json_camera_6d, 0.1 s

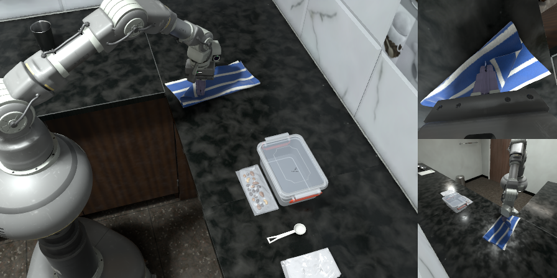R -28 -174 1526, 1 64 77, -99 -7 8, 3. Camera 1082, 1 -64 -77
{"arm": {"position": [-0.028, -0.174, 1.526], "rotation": [-0.102, 0.766, -0.635, -0.995, -0.070, 0.076], "gripper": 0.003}}

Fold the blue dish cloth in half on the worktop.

{"arm": {"position": [-0.031, -0.186, 1.514], "rotation": [-0.169, 0.753, -0.636, -0.985, -0.113, 0.128], "gripper": 0.002}}
